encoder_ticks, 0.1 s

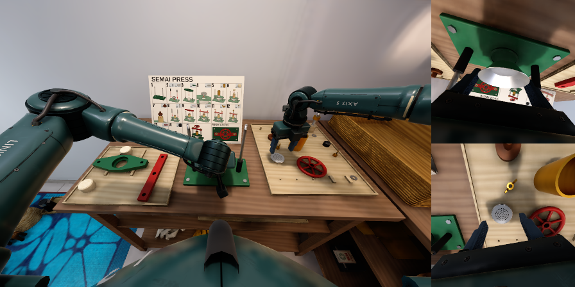R joints 106 40 -120 85 -76 73 29, 528 -248 69, 0 -1 -100, 19 -98 1, 69. L joints 93 17 -106 117 -131 85 108, 448 13 74, 61 1 -79, -3 100 -1, 94. Torso joints 290. Base. Head 2 42. Camera 113 2 464, 74 2 -67, 3 -100 0
3252,2499,687,3011,1183,2874,2378,69,3108,2239,845,3376,557,3016,3280,94,290,0,0,2048,2066,2525

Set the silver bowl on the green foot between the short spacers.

3252,2499,687,3011,1183,2874,2378,69,3103,2235,846,3341,548,2994,3259,92,290,0,0,2048,2066,2526
